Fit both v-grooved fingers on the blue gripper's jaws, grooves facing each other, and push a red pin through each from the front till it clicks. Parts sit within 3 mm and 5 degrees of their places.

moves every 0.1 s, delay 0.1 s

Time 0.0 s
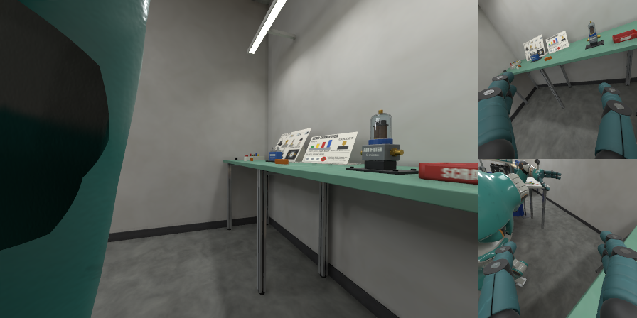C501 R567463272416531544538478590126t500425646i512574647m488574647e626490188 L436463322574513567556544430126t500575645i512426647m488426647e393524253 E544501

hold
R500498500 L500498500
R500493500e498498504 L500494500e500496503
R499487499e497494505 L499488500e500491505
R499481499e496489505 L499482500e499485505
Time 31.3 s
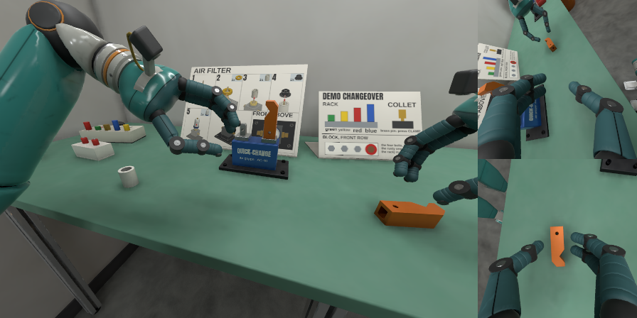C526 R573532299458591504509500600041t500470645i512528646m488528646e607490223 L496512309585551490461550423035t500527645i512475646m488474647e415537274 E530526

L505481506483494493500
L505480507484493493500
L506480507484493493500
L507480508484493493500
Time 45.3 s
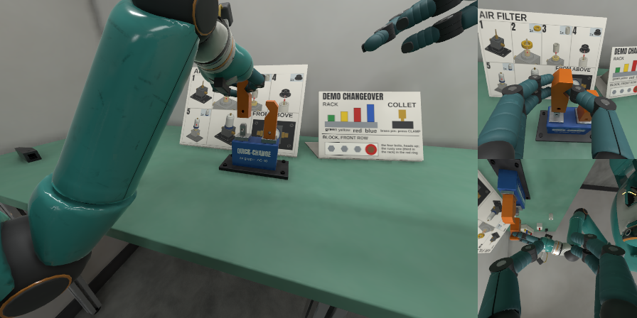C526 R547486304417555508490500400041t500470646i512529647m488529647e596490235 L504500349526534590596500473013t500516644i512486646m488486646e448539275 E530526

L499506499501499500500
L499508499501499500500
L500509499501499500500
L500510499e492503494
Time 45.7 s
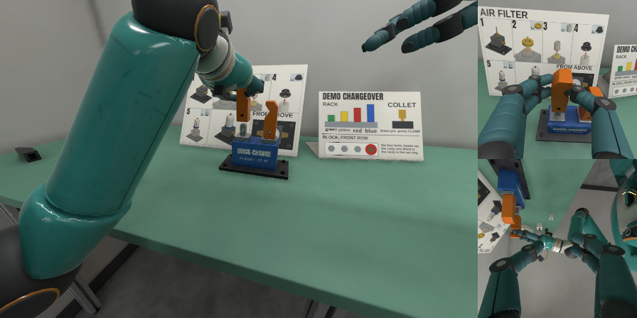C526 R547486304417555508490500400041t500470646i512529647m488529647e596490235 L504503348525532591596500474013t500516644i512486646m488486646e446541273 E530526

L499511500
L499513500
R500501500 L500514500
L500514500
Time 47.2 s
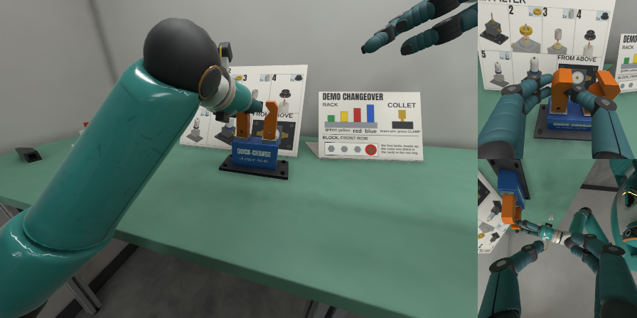C526 R547486304417555508490500400041t500470646i512529647m488529647e596490235 L504511348525532591597500474017t500519645i512484647m488484646e442544267 E530526

L497498489t500504500i500496500m500496500e496502497
L494496480500500501500t500508500i500491500m500491500e495503493
L491496473t500506500e495504490
L490498473498502504500e493503492
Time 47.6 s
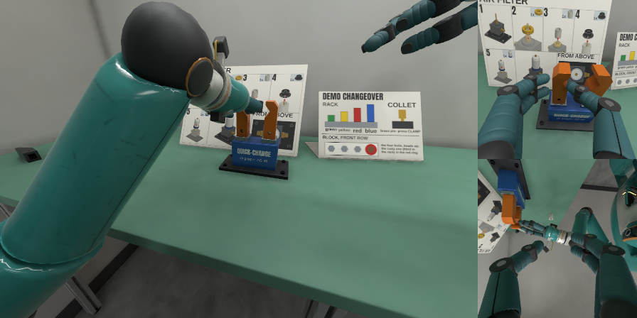C526 R547486304417555508490500400041t500470646i512529647m488529647e596490235 L501510340525532591597501474031t500525645i512477647m488477646e440545264 E530526

L489504479495505507500t500501501
L486507489493508510500
L482512498491509512500
L477513504490509514500
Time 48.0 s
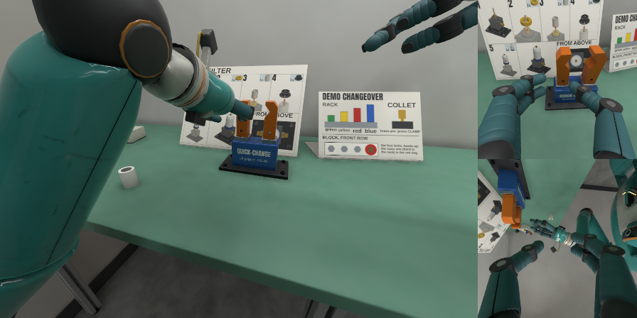C526 R547486304417555508490500400041t500470646i512529647m488529647e596490235 L495513334528544585592511464035t500526646i512475647m488475646e434544265 E530526

L473513507490510514500
L468511510490510514500e471488517
L463510513490510514500e468486518
L459507515490510513500e468484517
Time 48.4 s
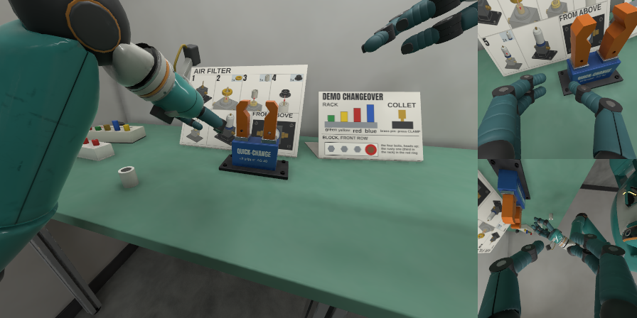C526 R547486304417555508490500400041t500470646i512529647m488529647e596490235 L482518338529562573582523448035t500526646i512475647m488474647e423540272 E530526

L456507517490510513500
L454505519491510514500
L452505520490510514500e460473514
L449505520490510513500e447461514
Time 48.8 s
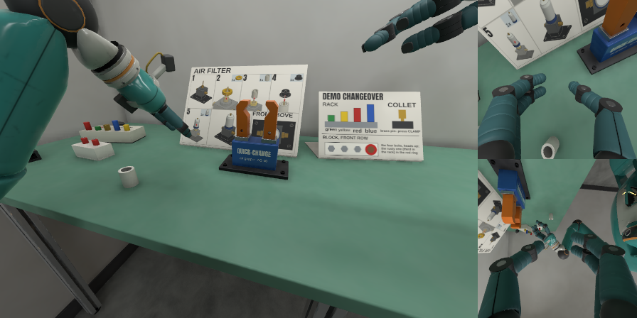C526 R547486304417555508490500400041t500470646i512529647m488529647e596490235 L462521346525577559568530433035t500526646i512475647m488474646e407531278 E530526

L447503521491509513500e445455510
L447503520491509513500e452453507
L447500520491509513500e464457505
L447502520491509513500
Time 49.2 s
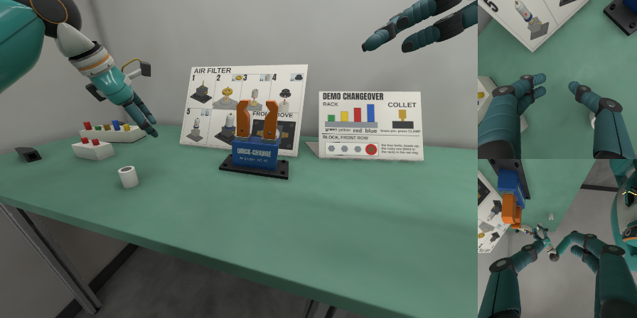C526 R547486304417555508490500400041t500470646i512529647m488529647e597490235 L439523354516588545551531420035t500526646i512475647m488474646e387511282 E530526

L448501520491509512500
L447501518491510513500
L447500517491510513500
L447500516491509514500
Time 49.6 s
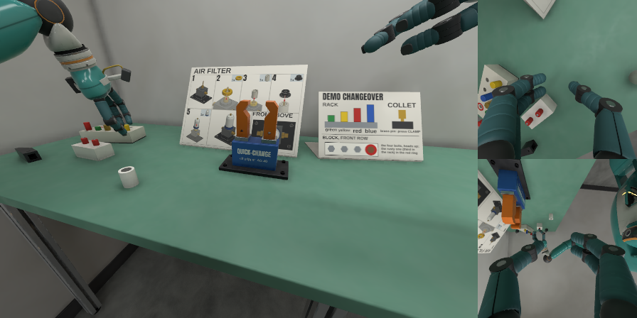C526 R547486304417555508490500400041t500470646i512529647m488529647e596490235 L416523362505595531533528410035t500526646i512475647m488474647e381499284 E530526

L448500514491509514500
L450500511491510514500
L452500509491510514500
L458501506492509513500
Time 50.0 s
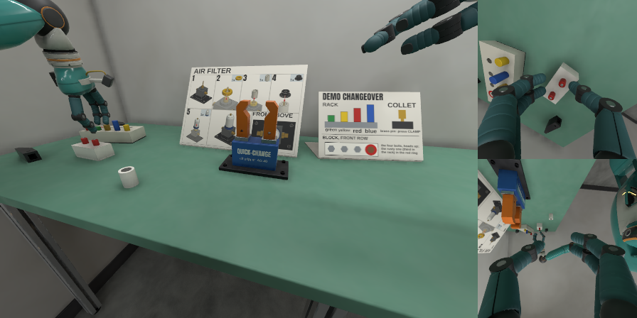C526 R547486304417555508490500400041t500470646i512529647m488529647e596490235 L394523367489598518515519403035t500526646i512475647m488474647e380488288 E530526

L465503504493508512500
L477506501495506509500
L487506500497504505500
L494506500
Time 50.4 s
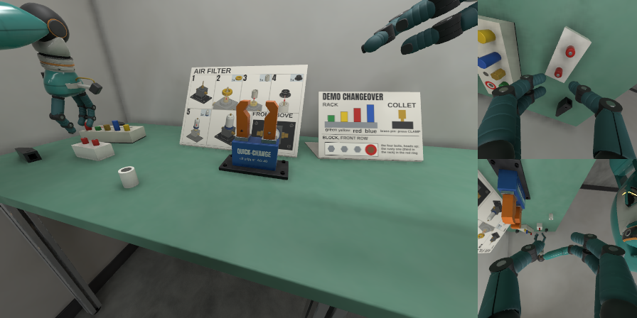C526 R547486304417555508490500400041t500470646i512529647m488529647e596490235 L383525367478597511503512401035t500526646i512475647m488474646e380484289 E530526

L499505500
hold
hold
L500500500
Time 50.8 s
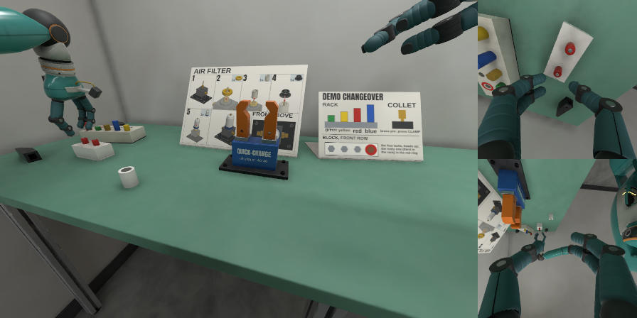C526 R547486304417555508490500400041t500470646i512529647m488529647e596490235 L383527368477597511503512401035t500526646i512475647m488474647e380485289 E530526

hold
L500501500t500495500i500504500m500504500
L501504500t500494500i500505500m500505500
L502509500t500494500i500505500
L502514500i500505500m500505500
L502517500t500495498i500504499m500504499
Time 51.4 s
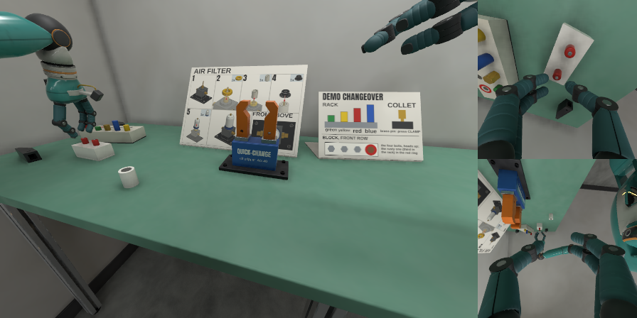C526 R547486304417555508490500400041t500470646i512529647m488529647e596490235 L383530368477597511503512401023t500520646i512480647m488479646e380486289 E530526

L501515500t500499500i500502500m500502500
L500511500
hold
L500502500
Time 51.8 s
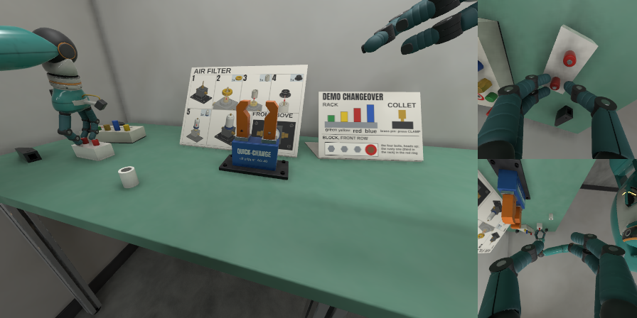C526 R547486304417555508490500400041t500470646i512529647m488529647e596490235 L383535368477597511503512401020t500519646i512482647m488481646e381489289 E530526

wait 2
L499501500t500495500i500505500m500505500
L498500500
Lt500495500i500505500m500505500
Lt500495500i500505500m500505500
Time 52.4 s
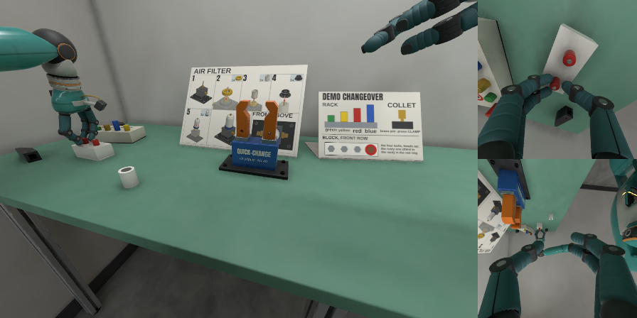C526 R547486304417555508490500400041t500470646i512529647m488529647e596490235 L383535368477597511503512401012t500514646i512486647m488486646e380489288 E530526

L500496500t500495500i500505500m500505500
L500491500t500499500i500500499m500505500
L500483501t500494497i500505498m500504498
L500478501501499500500t500484492i500513495m500511495
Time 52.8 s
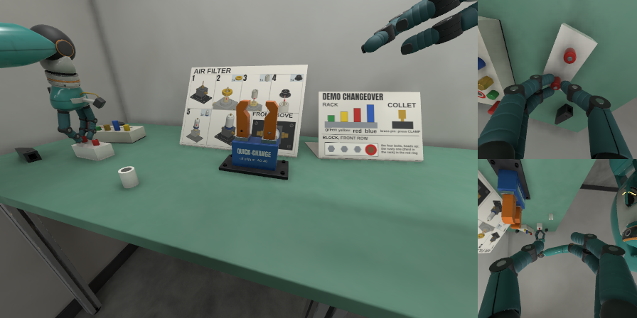C526 R547486304417555508490500400041t500470646i512529647m488529647e596490235 L383531368477597511503512401008t500513646i512487647m488489647e380487289 E530526

L503476504504498500500t500479489i500516493m500514493
L506477508507496499500
L511480510511493497500i500516493
L517486509515491496500t500482491
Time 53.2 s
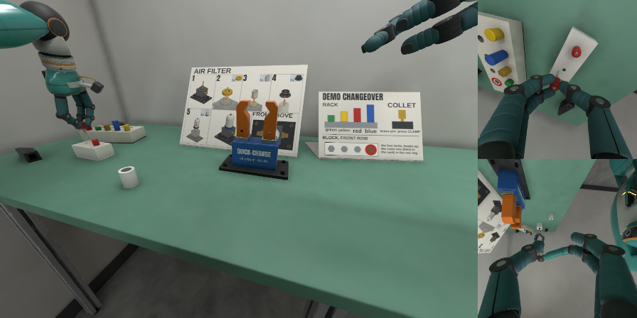C526 R547486304417555508490500400041t500470646i512529647m488529647e596490235 L386521371478596520509522403004t500510645i512488646m488490646e380484289 E530526

L524492503516491495500
L529496497516491494500
L535500491517491493500
L540503485517491493500
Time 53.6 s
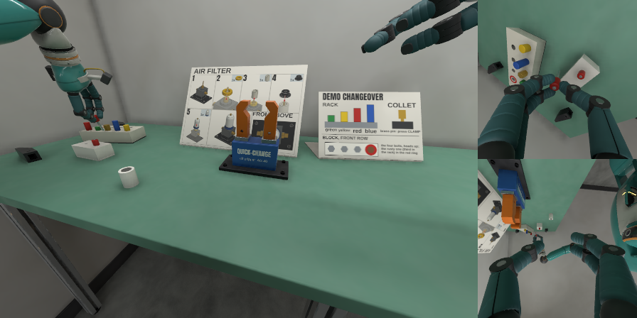C526 R547486304417555508490500400041t500470646i512529647m488529647e596490235 L398519370482590540525543414004t500510645i512488646m488490646e377492284 E530526

L545506480516492492500
L548508477515492492500
L549510475514493491500
L550510473514494491500
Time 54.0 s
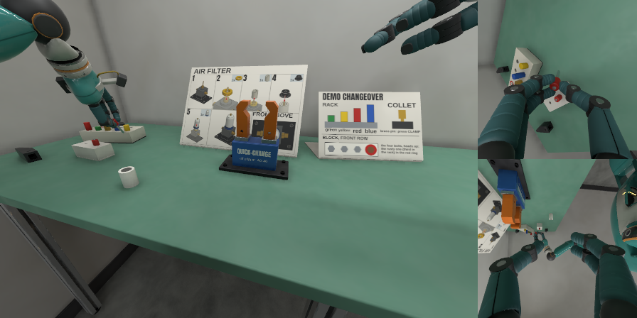C526 R547486304417555508490500400041t500470646i512529647m488529647e596490235 L418522361486580558541558429004t500510645i512488646m488490646e379505277 E530526

L550511471514494491500
L549512471513494491500
L549512471512495491500e519529493
L549511472512495490500e522528494
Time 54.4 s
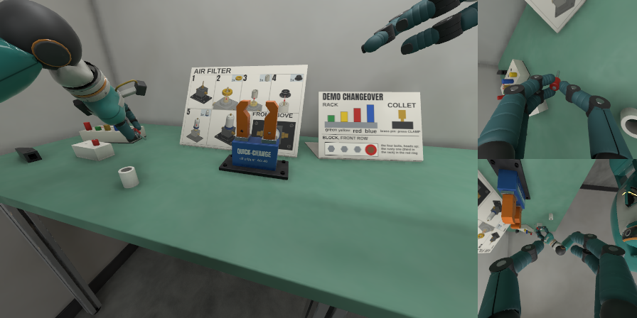C526 R547486304417555508490500400041t500470646i512529647m488529647e596490235 L442527347491567573556565448004t500510645i512488646m488490646e386518273 E530526

L549511472512496490500e526530493
L550510471512496490500e531531491
L550509472513496489500e533530489
L550507473513497488500e534528487
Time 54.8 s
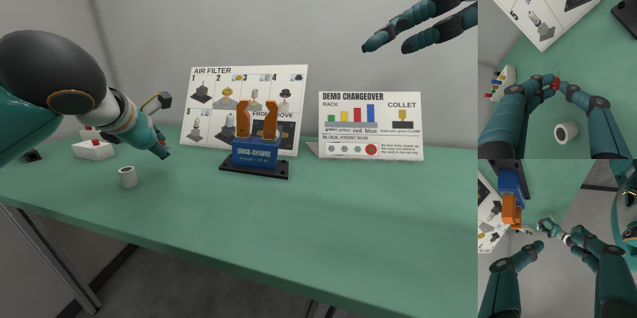C526 R547486304417555508490500400041t500470646i512529647m488529647e596490235 L461530337495555583567563462004t500510645i512488646m488490646e399531269 E530526

L549508474513497488500e535527485
L549504477514497487500e535524485
L547501481514498486500e533519485
L543498484514499486500e529515487
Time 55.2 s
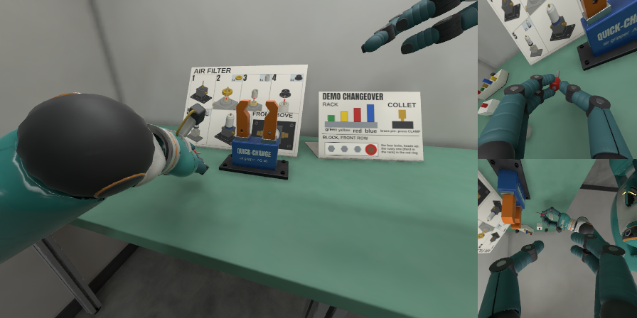C526 R547486304417555508490500400041t500470646i512529647m488529647e596490235 L481532327501539592580555477004t500510645i512488646m488490646e414541263 E530526

L538494490514499485500e525510491
L534491496513500485500e521507496
L528488503512501486500e516503501
L521488508511501488500
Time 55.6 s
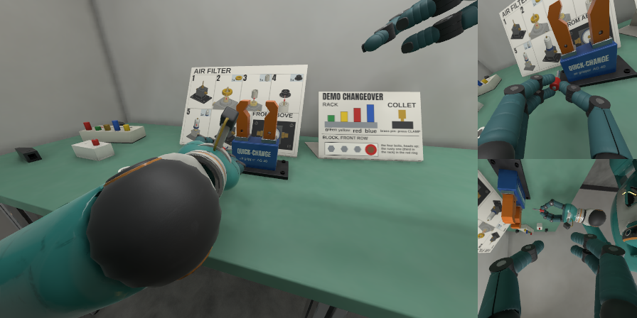C526 R547486304417555508490500400041t500470646i512529647m488529647e596490235 L496528325506519598591540486004t500510645i512488646m488490646e424544261 E530526

L514489511508501492500
L509493511504501495500
L504496509
L501499506501500499500
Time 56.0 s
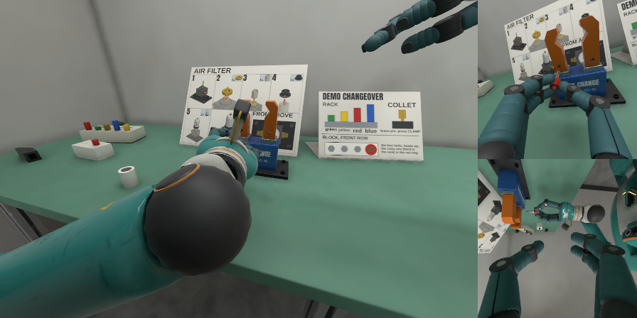C526 R547486304417555508490500400041t500470646i512529647m488529647e596490235 L501524329508511599594533488004t500510645i512488646m488490646e426544263 E530526

hold
hold
L500500500
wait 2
L501500502
L501499504499501500500
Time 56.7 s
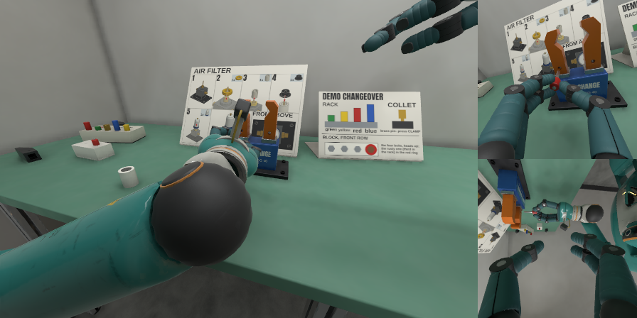C526 R547486304417555508490500400041t500470646i512529647m488529647e596490235 L501524330508510599594533489004t500510645i512488646m488490646e427544264 E530526

L501499507
L502499508499501501500
L502500509e501497508
L502500508e500497508
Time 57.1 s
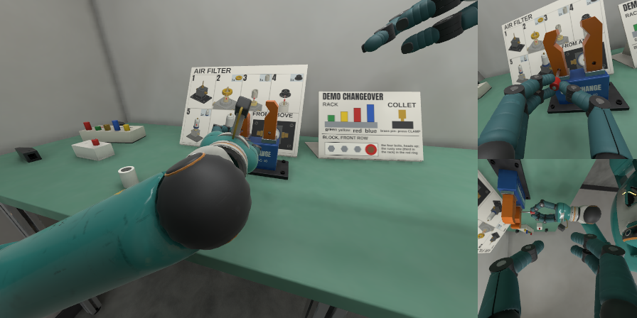C526 R547486304417555508490500400041t500470646i512529647m488529647e596490235 L502524334510512599593533487004t500510645i512488646m488490646e427543266 E530526

L501500506
L501500504
L501500502
hold
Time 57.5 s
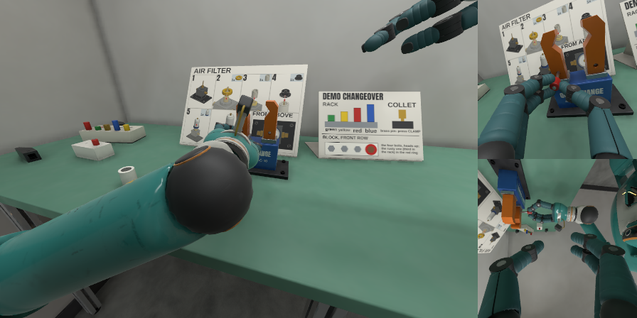C526 R547486304417555508490500400041t500470646i512529647m488529647e596490235 L502524335510512599593533487004t500510645i512488646m488490646e427543267 E530526

hold
hold
L500500501i500517492
L501500503
L502500506
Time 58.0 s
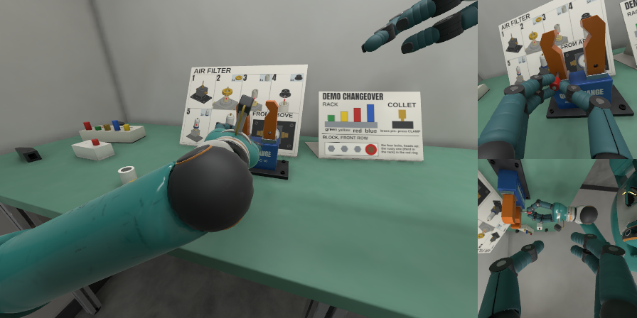C526 R547486304417555508490500400041t500470646i512529647m488529647e596490235 L503524336510512599593533487004t500510645i512489646m488490646e427542268 E530526

L503500508
L503500511t500481490i500518492m500513494
L503500514t500479489i500520491m500515493
L503500514t500476487i500522489m500517492
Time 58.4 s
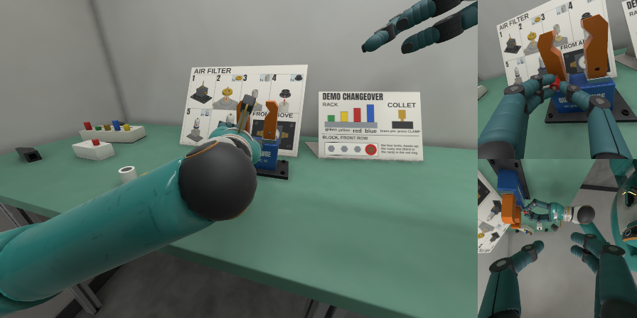C526 R547486304417555508490500400041t500470646i512529647m488529647e597490235 L504524339509512599593533487003t500510644i512489646m488490645e429542269 E530526

L504500515t500476486i500523488m500518491
L503500513
L502500510
hold
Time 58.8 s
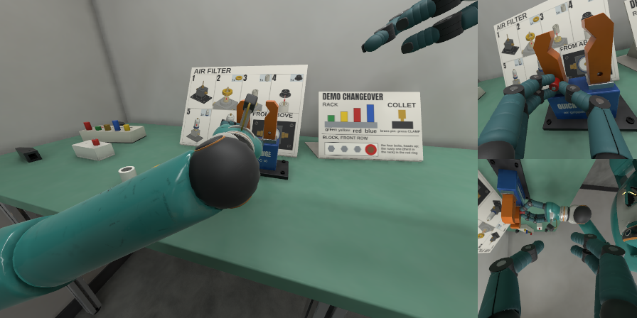C526 R547486304417555508490500400041t500470646i512529647m488529647e597490235 L505524342510512599593533487002t500509644i512488646m488491645e430542271 E530526

hold
hold
L501500505e499497505
L500500503
L500500501
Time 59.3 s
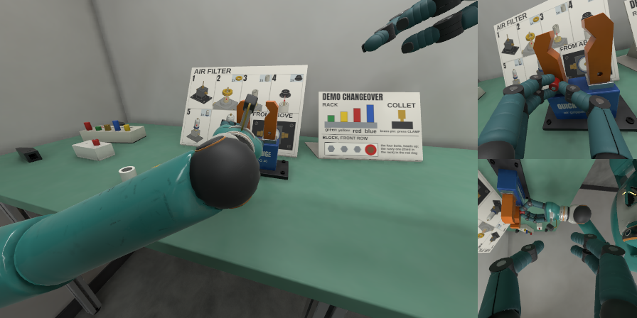C526 R547486304417555508490500400041t500470646i512529647m488529647e596490235 L505524342510512599593533487002t500509644i512488646m488491645e429541271 E530526

L499500500
hold
L500500500
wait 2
Lt500488494i500513495m500509496
L500500501t500499500i500501500m500501500
L500500500t500501500i500499500m500499500
L500500499t500502500i500497500m500497500
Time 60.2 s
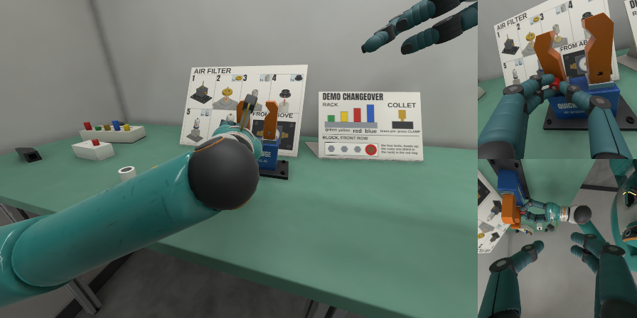C526 R547486304417555508490500400041t500470646i512529647m488529647e596490235 L504524342510512599593533487006t500511645i512487646m488489646e429541271 E530526

L499500497t500503500i500496500m500497500
L498499493t500509500i500492500m500492500
L497497485t500510500i500492500m500491500
L496495478i500495500
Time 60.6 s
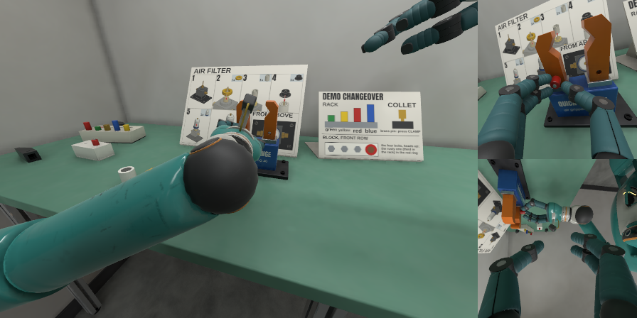C526 R547486304417555508490500400041t500470646i512529647m488529647e596490235 L504523338510512599593533487020t500518645i512480646m488483646e429542269 E530526

L494494476498501502500t500504501i500499501m500496501e494503493
L491495479495503505500
L486498489491505508500i500501500
L482502498488506510500
